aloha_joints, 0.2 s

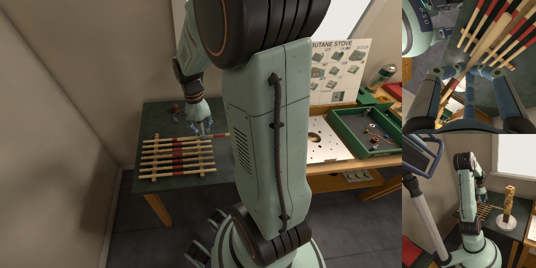R joints 29 9 117 0 61 14, 270 -175 168, -27 6 -96, 69 -68 -24, 5, tips 0 -15 146, 5 6 143, -6 6 143. Torso joints 220. Base. Head -52 51. Camera 22 150 682, 39 -49 -78, -79 -62 0
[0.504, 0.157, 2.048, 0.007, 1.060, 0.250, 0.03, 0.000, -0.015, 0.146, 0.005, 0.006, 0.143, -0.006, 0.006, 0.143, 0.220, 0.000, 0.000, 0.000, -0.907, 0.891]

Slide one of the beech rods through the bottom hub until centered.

[0.539, 0.151, 2.061, 0.002, 1.053, 0.218, 0.00, 0.000, 0.002, 0.137, -0.007, -0.004, 0.134, 0.007, -0.004, 0.133, 0.220, 0.000, 0.000, 0.000, -0.906, 0.891]
